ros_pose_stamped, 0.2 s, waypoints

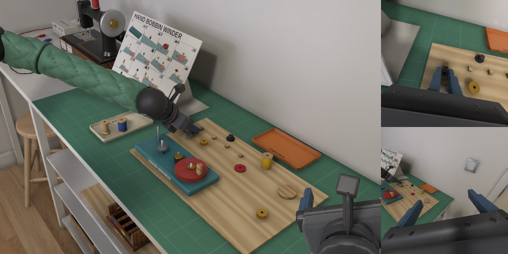R 627 -396 300, 89 42 -17, 45 -79 43, 110. L 879 196 25, 72 -11 -69, -14 -99 0, 16. Camera 129 -547 716, 59 60 -54, 71 -70 1
right_pose: {position: {x: 0.6266, y: -0.3960, z: 0.3004}, orientation: {x: 0.690, y: 0.328, z: 0.645, w: 0.004}}
right_gripper: {position: 0.1100}
left_pose: {position: {x: 0.8795, y: 0.1957, z: 0.0246}, orientation: {x: 0.917, y: -0.066, z: 0.393, w: 0.030}}
left_gripper: {position: 0.0161}

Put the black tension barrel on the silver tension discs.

right_pose: {position: {x: 0.6266, y: -0.3961, z: 0.3000}, orientation: {x: 0.690, y: 0.328, z: 0.645, w: 0.004}}
left_pose: {position: {x: 0.8794, y: 0.1956, z: 0.0245}, orientation: {x: 0.917, y: -0.065, z: 0.393, w: 0.031}}
left_gripper: {position: 0.0079}
